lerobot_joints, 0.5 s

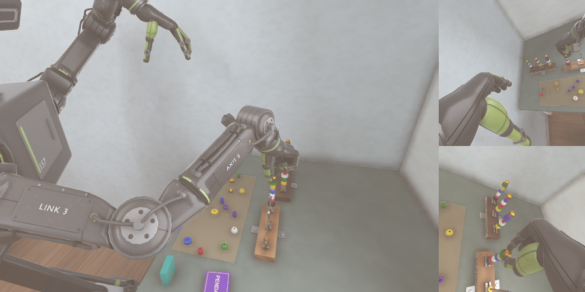R joints 71 19 -48 66 54 -74 3, 661 -110 146, 2 0 -100, 87 50 1, 5, tips 15 32 124, 15 60 127, 7 44 77, -10 40 69, -21 39 62. L joints 137 39 -89 101 -81 96 -117, 425 142 438, 0 0 -100, -100 0 0, 96, tips 15 12 123, 21 -106 124, 4 -106 125, -13 -107 122, -28 -104 102. Torso joints 372. Base. Camera 393 -632 544, 19 86 -47, 97 -24 -4
{"right_j1.pos": 70.7, "right_j2.pos": 19.4, "right_j3.pos": -47.8, "right_j4.pos": 65.9, "right_j5.pos": 54.4, "right_j6.pos": -74.4, "right_j7.pos": 2.5, "right_grip.pos": 5, "right_thumb_x.pos": 15.5, "right_thumb_y.pos": 32.0, "right_thumb_z.pos": 124.5, "right_index_x.pos": 15.4, "right_index_y.pos": 59.8, "right_index_z.pos": 126.7, "right_middle_x.pos": 6.5, "right_middle_y.pos": 44.3, "right_middle_z.pos": 77.1, "right_ring_x.pos": -9.6, "right_ring_y.pos": 40.0, "right_ring_z.pos": 69.5, "right_little_x.pos": -20.8, "right_little_y.pos": 39.1, "right_little_z.pos": 62.2, "left_j1.pos": 137.1, "left_j2.pos": 39.4, "left_j3.pos": -89.1, "left_j4.pos": 101.4, "left_j5.pos": -80.9, "left_j6.pos": 95.7, "left_j7.pos": -117.5, "left_grip.pos": 100, "left_thumb_x.pos": 15.0, "left_thumb_y.pos": 12.0, "left_thumb_z.pos": 123.1, "left_index_x.pos": 21.1, "left_index_y.pos": -105.6, "left_index_z.pos": 124.2, "left_middle_x.pos": 4.0, "left_middle_y.pos": -106.2, "left_middle_z.pos": 125.3, "left_ring_x.pos": -12.6, "left_ring_y.pos": -106.9, "left_ring_z.pos": 121.5, "left_little_x.pos": -28.2, "left_little_y.pos": -104.4, "left_little_z.pos": 102.2, "t1.pos": 372.3, "forward.pos": 0.0, "left.pos": 0.0, "turn_left.pos": 0.0}

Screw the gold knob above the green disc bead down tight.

{"right_j1.pos": 70.7, "right_j2.pos": 19.4, "right_j3.pos": -47.8, "right_j4.pos": 65.9, "right_j5.pos": 54.4, "right_j6.pos": -74.4, "right_j7.pos": 2.6, "right_grip.pos": 6, "right_thumb_x.pos": 2.5, "right_thumb_y.pos": 32.5, "right_thumb_z.pos": 124.5, "right_index_x.pos": 28.1, "right_index_y.pos": 59.3, "right_index_z.pos": 126.7, "right_middle_x.pos": 6.6, "right_middle_y.pos": 44.3, "right_middle_z.pos": 76.3, "right_ring_x.pos": -9.7, "right_ring_y.pos": 40.1, "right_ring_z.pos": 69.1, "right_little_x.pos": -20.4, "right_little_y.pos": 39.2, "right_little_z.pos": 61.8, "left_j1.pos": 137.1, "left_j2.pos": 39.4, "left_j3.pos": -89.1, "left_j4.pos": 101.4, "left_j5.pos": -80.9, "left_j6.pos": 95.7, "left_j7.pos": -117.5, "left_grip.pos": 100, "left_thumb_x.pos": 15.0, "left_thumb_y.pos": 11.9, "left_thumb_z.pos": 123.1, "left_index_x.pos": 21.1, "left_index_y.pos": -105.6, "left_index_z.pos": 124.2, "left_middle_x.pos": 4.0, "left_middle_y.pos": -106.2, "left_middle_z.pos": 125.3, "left_ring_x.pos": -12.6, "left_ring_y.pos": -106.9, "left_ring_z.pos": 121.5, "left_little_x.pos": -28.2, "left_little_y.pos": -104.3, "left_little_z.pos": 102.2, "t1.pos": 372.3, "forward.pos": 0.0, "left.pos": 0.0, "turn_left.pos": 0.0}
